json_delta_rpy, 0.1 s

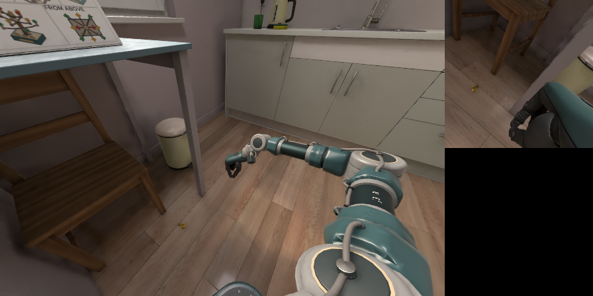R 501 -314 393, -12 14 -98, 78 62 -1, 0, tips 15 39 124, 18 51 125, 7 44 68, -10 41 61, -21 40 55. Base. Head -30 40. Camera 125 -46 950, 66 -38 -64, -50 -87 0

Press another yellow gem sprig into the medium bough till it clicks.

{"arm": {"position": {"x": -0.3, "y": -0.1, "z": -8.7}}}
